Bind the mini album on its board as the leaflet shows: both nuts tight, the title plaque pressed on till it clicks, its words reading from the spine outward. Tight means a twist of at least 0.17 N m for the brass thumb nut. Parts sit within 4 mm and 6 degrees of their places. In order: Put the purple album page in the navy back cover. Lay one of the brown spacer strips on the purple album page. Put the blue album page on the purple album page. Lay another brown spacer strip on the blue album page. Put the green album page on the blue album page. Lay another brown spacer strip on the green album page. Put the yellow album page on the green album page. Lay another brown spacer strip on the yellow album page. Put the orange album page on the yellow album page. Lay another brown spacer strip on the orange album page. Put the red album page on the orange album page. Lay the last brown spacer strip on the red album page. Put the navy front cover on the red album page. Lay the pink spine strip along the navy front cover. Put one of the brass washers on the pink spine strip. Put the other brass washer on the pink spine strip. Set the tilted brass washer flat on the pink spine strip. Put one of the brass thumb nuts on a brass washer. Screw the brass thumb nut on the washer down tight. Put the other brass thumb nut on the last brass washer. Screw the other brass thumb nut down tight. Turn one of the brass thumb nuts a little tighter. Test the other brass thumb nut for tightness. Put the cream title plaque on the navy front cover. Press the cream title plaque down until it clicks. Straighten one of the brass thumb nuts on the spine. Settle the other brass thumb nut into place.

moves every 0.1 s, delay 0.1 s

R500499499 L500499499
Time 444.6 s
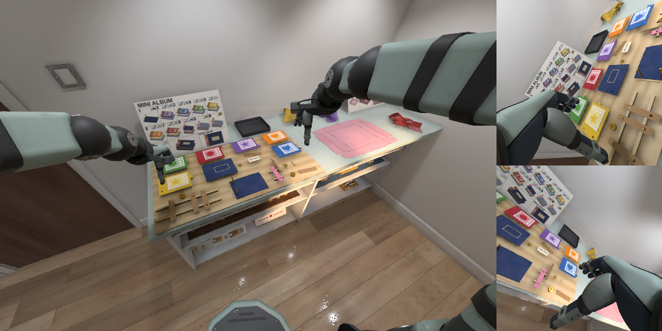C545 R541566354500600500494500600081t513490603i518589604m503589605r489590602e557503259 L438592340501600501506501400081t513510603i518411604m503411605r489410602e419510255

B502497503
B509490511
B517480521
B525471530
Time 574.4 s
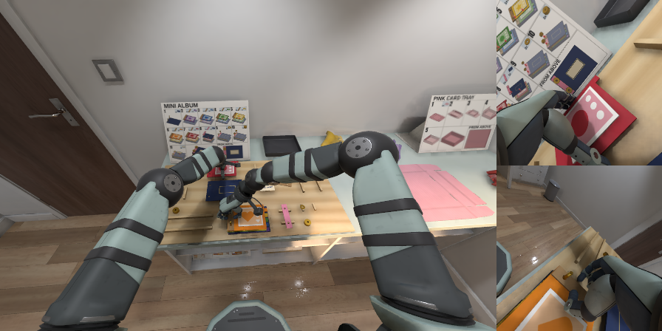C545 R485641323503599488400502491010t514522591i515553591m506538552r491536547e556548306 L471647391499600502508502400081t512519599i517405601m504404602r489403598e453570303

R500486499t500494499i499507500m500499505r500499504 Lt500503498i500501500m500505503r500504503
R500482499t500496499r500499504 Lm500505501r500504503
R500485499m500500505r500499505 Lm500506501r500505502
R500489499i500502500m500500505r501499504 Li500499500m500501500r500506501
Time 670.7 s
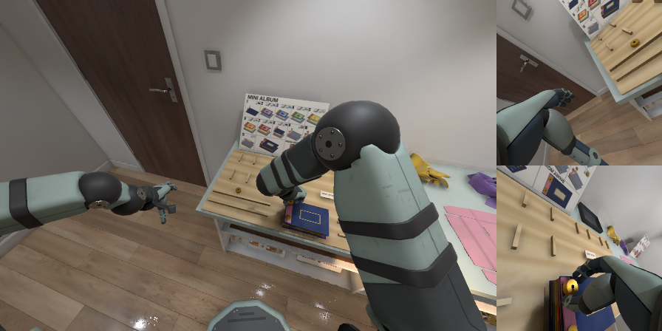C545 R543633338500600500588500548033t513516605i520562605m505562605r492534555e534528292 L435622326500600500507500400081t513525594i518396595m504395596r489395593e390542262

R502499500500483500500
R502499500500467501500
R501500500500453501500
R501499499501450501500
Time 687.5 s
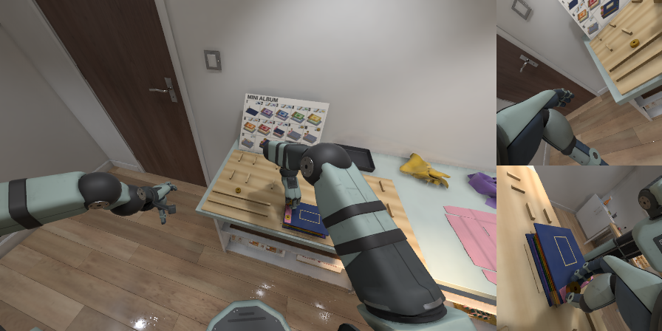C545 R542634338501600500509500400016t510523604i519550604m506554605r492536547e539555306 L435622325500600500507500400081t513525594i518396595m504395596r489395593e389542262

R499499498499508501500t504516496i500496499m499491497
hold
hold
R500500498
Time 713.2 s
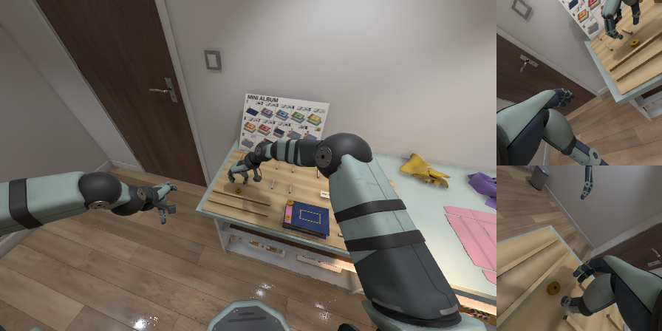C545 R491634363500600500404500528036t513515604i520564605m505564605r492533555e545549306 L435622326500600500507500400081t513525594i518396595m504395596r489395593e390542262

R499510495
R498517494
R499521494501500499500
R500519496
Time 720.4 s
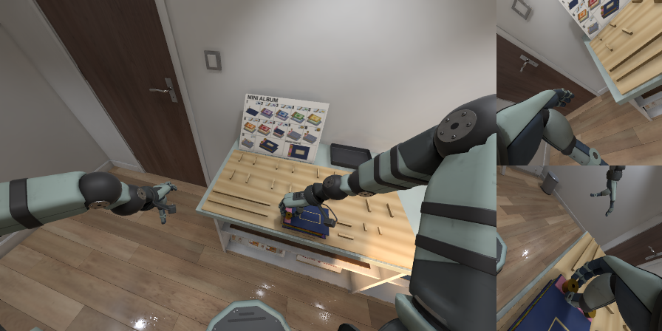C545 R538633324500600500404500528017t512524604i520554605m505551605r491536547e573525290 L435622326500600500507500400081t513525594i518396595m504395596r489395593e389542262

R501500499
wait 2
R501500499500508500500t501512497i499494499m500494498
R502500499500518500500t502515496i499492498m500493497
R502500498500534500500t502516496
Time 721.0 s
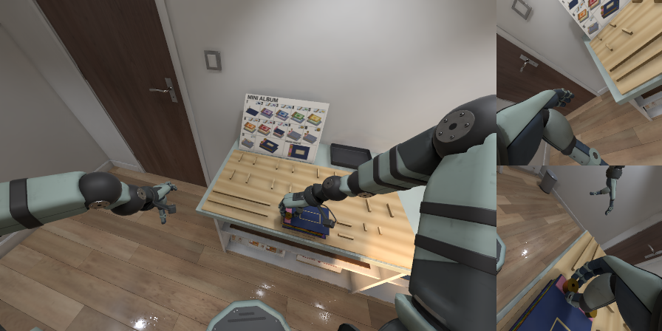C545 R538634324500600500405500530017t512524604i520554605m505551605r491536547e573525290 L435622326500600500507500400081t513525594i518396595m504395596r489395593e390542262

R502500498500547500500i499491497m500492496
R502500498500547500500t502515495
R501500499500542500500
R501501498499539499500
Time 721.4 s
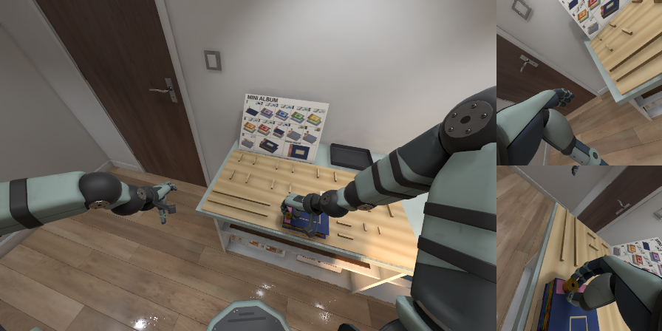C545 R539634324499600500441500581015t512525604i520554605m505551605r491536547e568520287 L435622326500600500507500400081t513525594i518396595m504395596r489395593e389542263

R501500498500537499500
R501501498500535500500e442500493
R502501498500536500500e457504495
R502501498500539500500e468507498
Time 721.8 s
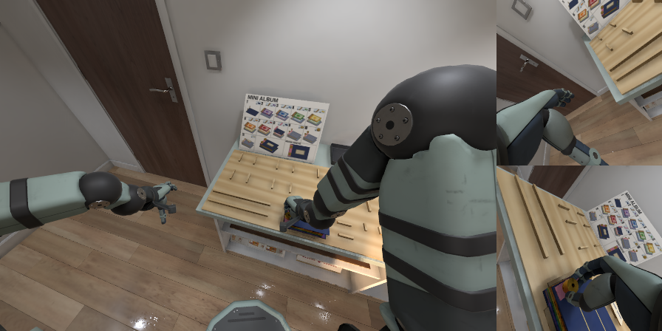C545 R539634324500600500494500600015t511524604i520554605m506551604r491536547e544517284 L435622326500600500507500400081t513525594i518396595m504395596r489395593e390542263

R502501499500541500500t504516495m499492497e479510503
R502501499500545500500e493513512
R502500499500551500500e498516516
R502501499500555500500
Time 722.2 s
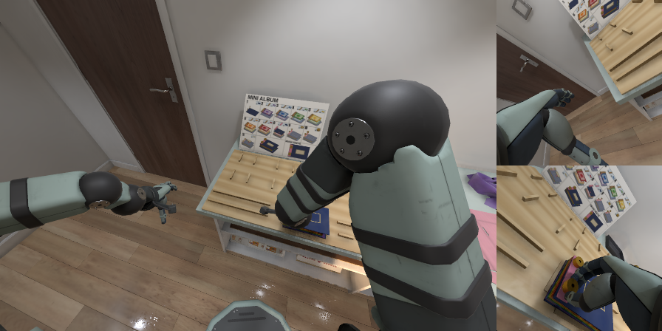C545 R539634324500600500553500585015t512524604i520553605m505550604r491536547e535521286 L435622326500600500507500400081t513525594i518396595m504395596r489395593e390542263

R502501498500556500500m500495498
R501500498500555499500
R501501498499555500500
R502501498499556501500
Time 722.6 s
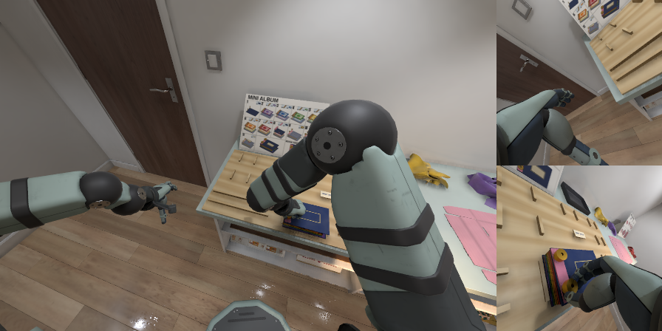C545 R539634323501600501598499519015t512523604i520553605m505549604r491536547e532528291 L435622326500600500507500400081t513525594i518396595m504395596r489395593e390542263

R502500499499555500500
R502500499499556500500
R502501499500556500500
R502501499500555501500
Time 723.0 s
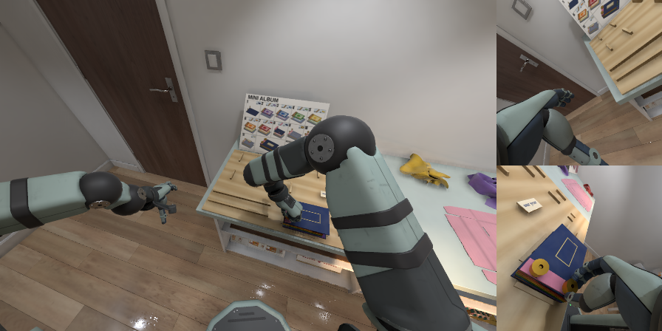C545 R538634323501600500580499440015t512523604i520553605m505549604r491536547e537537299 L435622326500600500507500400081t513525594i518396595m504395596r489395593e390542262

R502500499499555501500
R503500500499547501500
R503500500499533501500
R503500499500519500500
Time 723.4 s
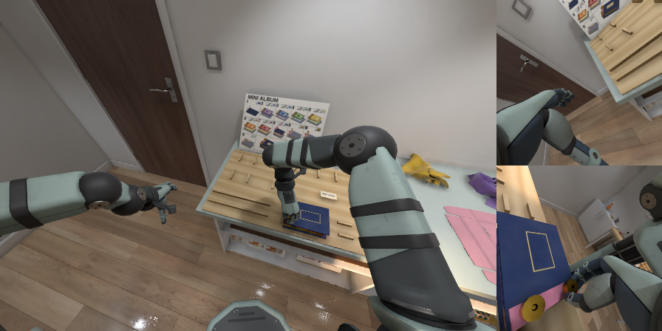C545 R538634323501600500521500402015t511523604i520553605m505550605r491536547e555545305 L435622326500600500507500400081t513525594i518396595m504395596r489395593e390542262

Rt506518495m500494498
R503500499500502501500
hold
hold
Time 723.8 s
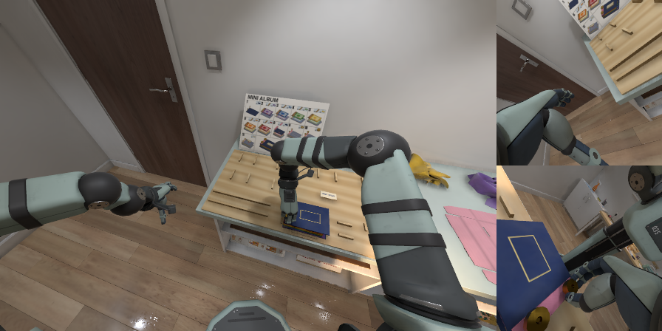C545 R537634323501600500497500400015t511524604i520553605m505550605r491536547e560547306 L435622326500600500507500400081t513525594i518396595m504395596r489395593e390542262

R504500499500499501500t503509498i499496499m500497499
R505500499500498501500t499500500i500499500m500499500
R505500499500496500500t500499500i500501500m500501500
R504500499500495500500
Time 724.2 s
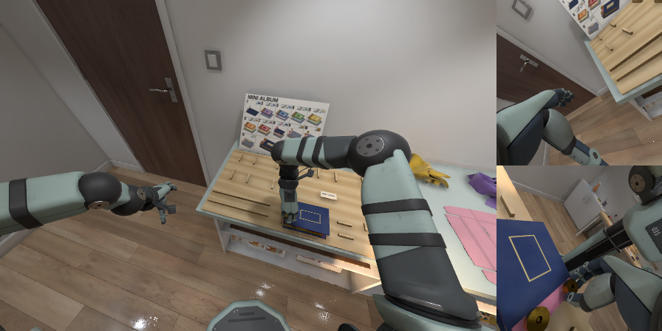C545 R538634323501600499499499400017t511523604i520553605m505550605r491536547e560547306 L435622326500600500507500400081t513525594i518396595m504395596r489395593e390542262

R503500500500490501500t501500500i500502500m500501500
R503500500500482501500t501500500m500501500
R502499499500471501500t502496499i500505500m500505499
R501499499501461501500t502493499i500507500m500511499r500499504
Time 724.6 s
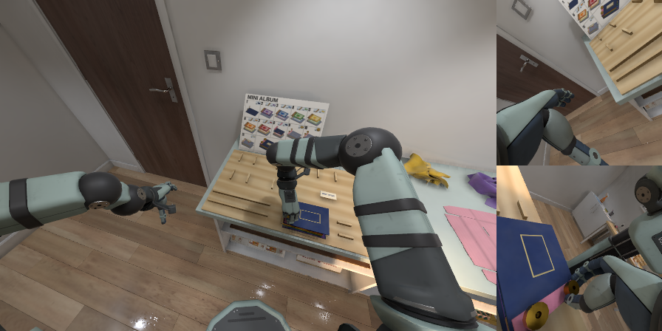C545 R538634323501600499511499401020t510521605i520554605m505552606r491536547e553545305 L435622326500600500507500400081t513525594i518396595m504395596r489395593e390542262

R502499498501456500500t502494500m500512499
R502498498500454500500t501498500m500507500r500499504
R502498499500455500500m500501500r501499504
R502499499500455500500t500502500r501499504
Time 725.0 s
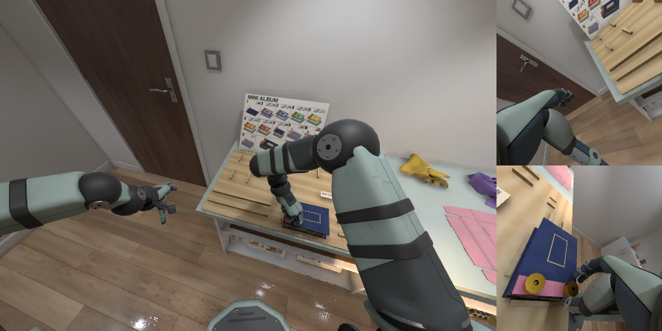C545 R539633323501600500565500424035t512515604i520561605m505563605r491535550e539538300 L435622326500600500507500400081t513525594i518396595m504395596r489395593e390542262

R501500499500456500500r500499504e482482482
R501500499500456501500
R502500499500456501500e500486490
R501500499501457501500
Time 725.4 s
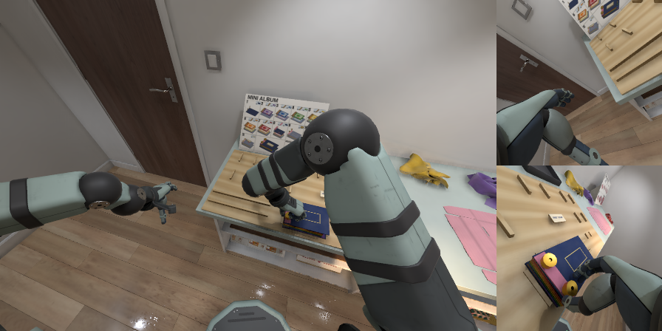C545 R539633323501600500600499492033t512517604i520562605m505563605r491534555e531530292 L435622326500600500507500400081t513525594i518396595m504395596r489395593e390542262

R501499500501467500500
R501499500501478500500
R500500500500487500500
R501499499500494500500
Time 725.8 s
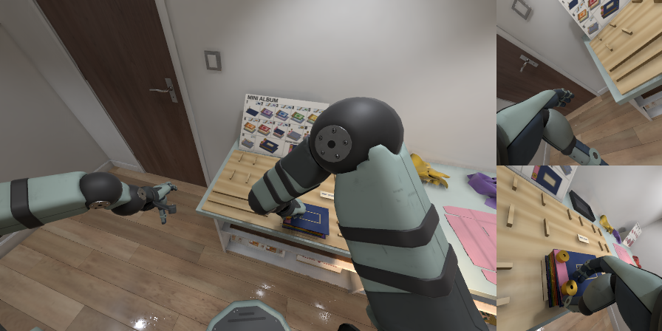C545 R539633323500600500591499542033t512517604i520562605m505563605r491534555e532526289 L435622326500600500507500400081t513525594i518396595m504395596r489395593e390542263

hold
R501500499500499501500
hold
hold
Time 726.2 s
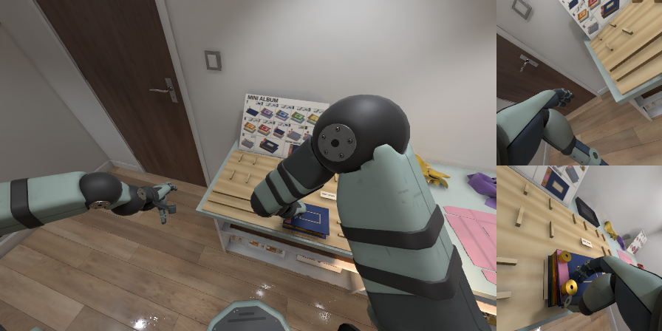C545 R539633323500600500588500548033t512517604i520562605m505563605r491534555e533525288 L435622326500600500507500400081t513525594i518396595m504395596r489395593e390542263

R500499499500493500500
R500499500500483500500
R501500500501467500500e513494498
R501500500501454501500
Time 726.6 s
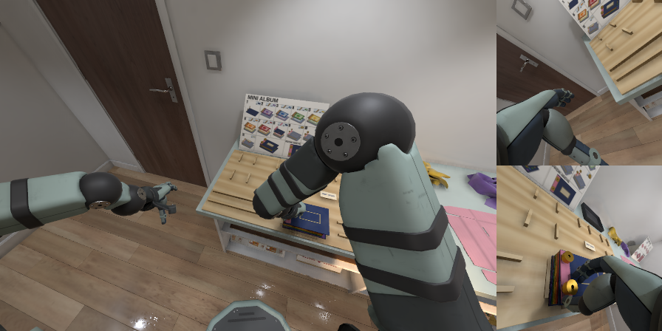C545 R539633324500600500581500558033t512517604i520562605m505563605r491534555e533524288 L435622326500600500507500400081t513525594i518396595m504395596r489395593e390542262

R501499499500454501500
R501499500500459500500
R501500500500461500500
R500499500500463501500
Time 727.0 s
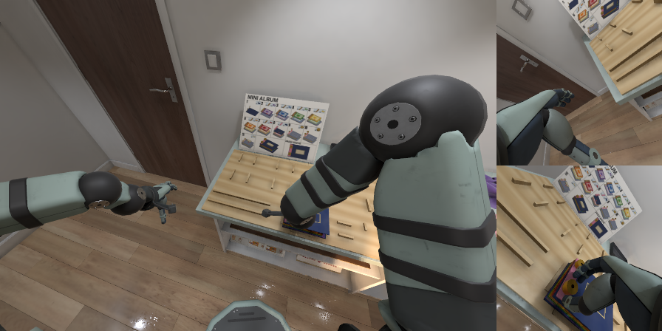C545 R538633324500600500528500596033t512517604i520562605m505563605r491534555e547520288 L435621326500600500507500400081t513525594i518396595m504395596r489395593e390542263

R501499499500465501500
R502499499501464500500
R501499500501463500500
R500499500501461500500e546516489
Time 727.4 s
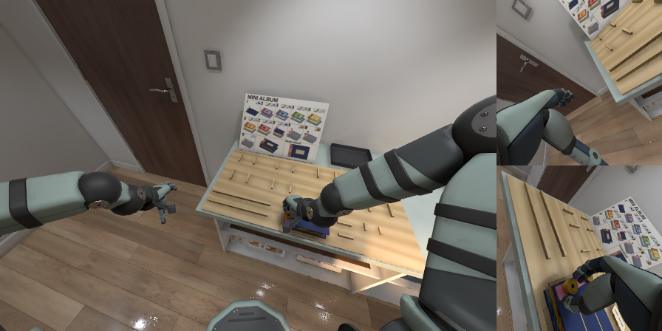C545 R538633324499600500473500596033t512517604i520562605m505563605r491534555e578523286 L434622326500600500507500400081t513525594i518396595m504395596r489395593e389542262

R500499499501458500500
R499499499500452500500
R499500499500447500500
R500500499500446500500
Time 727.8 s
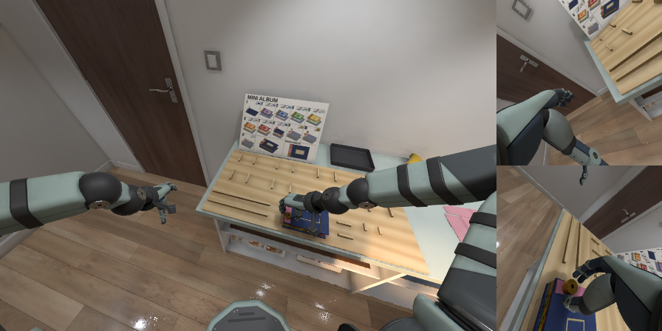C545 R538633324500600500421500561033t512517604i520562605m505563605r491534555e593530283 L434622326500600500507500400081t513525594i518396595m504395596r489395593e389542263

R500500499500445500500
R499499498500445500500
R499500497500446500500
R499500497500446500500
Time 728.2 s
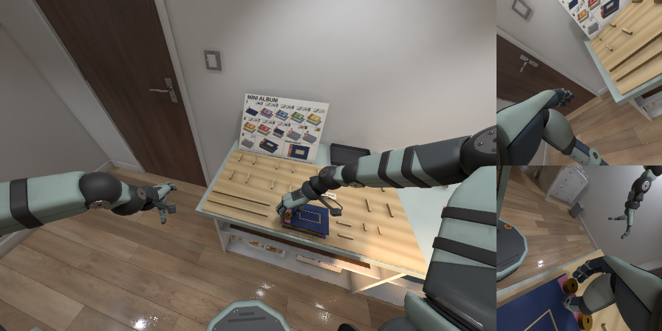C545 R538633324500600500402500482033t512517604i520562605m505563605r491534555e586533290 L434622326500600500507500400081t513525594i518396595m504395596r489395593e389542262

R499500498499447500500
R500501498499447500500
R500501497500446500500
R500501497500446500500
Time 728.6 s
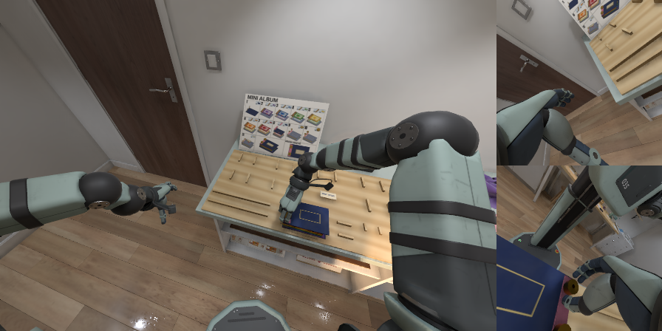C545 R538633324500600499447500415033t512517604i520562605m505563605r491534555e564535299 L435622326500600500507500400081t513525594i518396595m504395596r489395593e389542262

R500500498500452500500
R500500499500466500500
R501500499500480500500
R502500499500489500500
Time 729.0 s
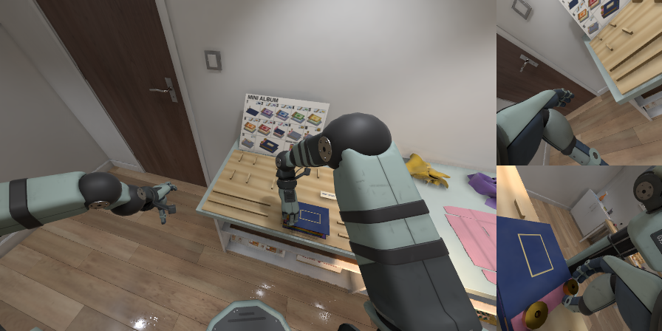C545 R538634323501600499509499400033t512517604i520562605m505563605r491534555e539536298 L435622326500600500507500400081t513525594i518396595m504395596r489395593e390542262

R502500499500495500500
hold
R501500499
hold
hold
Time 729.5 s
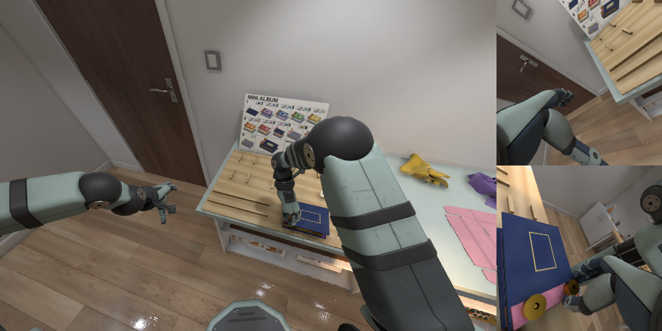C545 R538634323501600499524499403033t512517604i520562605m505563605r491534555e535536297 L435622326500600500507500400081t513525594i518396595m504395596r489395593e390542262

Rt500502500i500498500m500498500
Rt500504500i500496500m500496500
R502500499
Rt500504500i500496500m500496500
Rt500503500i500496500m500496500
Rt500503500i500496500m500496500
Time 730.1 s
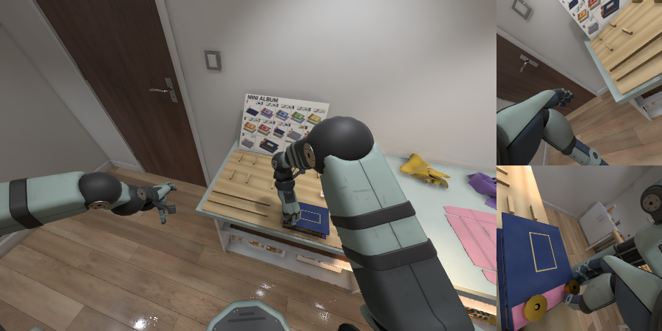C545 R538634323501600499524499403025t512520604i520558605m505559605r491534555e535536298 L435622326500600500507500400081t513525594i518396595m504395596r489395593e390542262

Rt500499500i500496500m500496500
Ri500496500m500496500
Ri500501500m500496500
Rm500498500
R500499499501503500500t501506499i499498499m500499499
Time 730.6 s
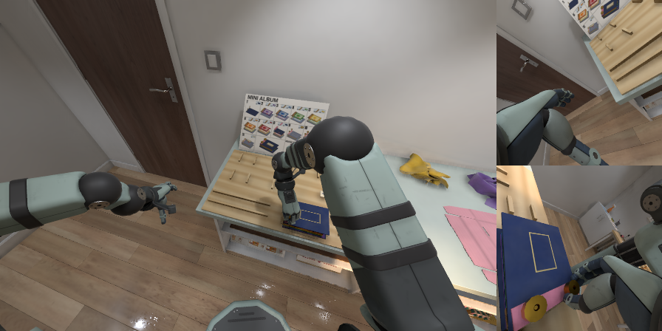C545 R538634323501600499523499403021t512520604i520554605m505553605r491534555e535536298 L435622326500600500507500400081t513525594i518396595m504395596r489395593e390542262

R500499499500510500500t501512498i499494499m500497498r500500497
R501500500500521500500t501508499i499495499m500498499
R502500500500538500500t501508498m500498499
R502500499501550500500t502508498i499494499m500497499r500500498
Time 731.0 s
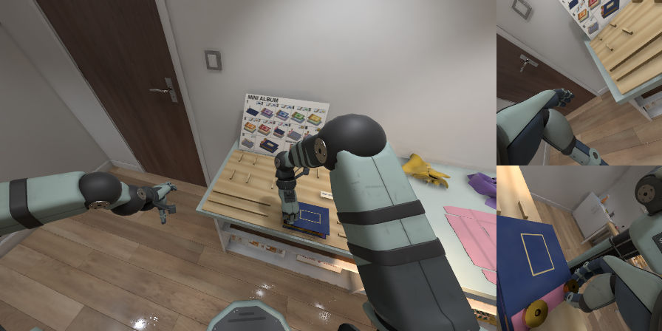C545 R538634323501600499507499400018t512523604i520554605m505553604r491534553e542536299 L435622326500600500507500400081t513525594i518396595m504395596r489395593e390542262

R502500499500553501500t502510497i499493498m500496498r500500498
R501500499500555500500t503512497m500495498r500500498e565500490
R501500500500555500500t504513496i499492497m500494498r500500498
R502500500500554500500t504514496r500501498
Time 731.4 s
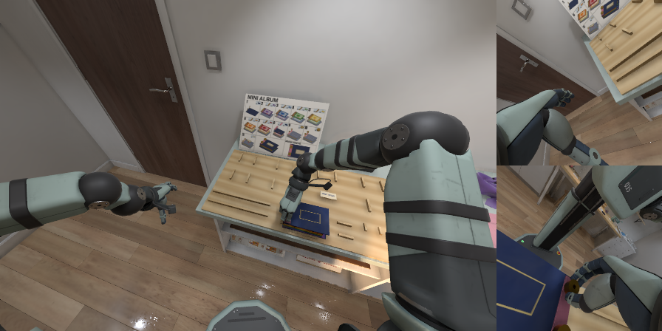C545 R538634323500600499433500426017t511523604i520553605m505553604r491534551e569535298 L435622326500600500507500400081t513525594i518396595m504395596r489395593e389542262

R502500499500554500500r500501498
R502500499501555500500i498491497r500501498
R502500499501555499500
R502500499500555499500
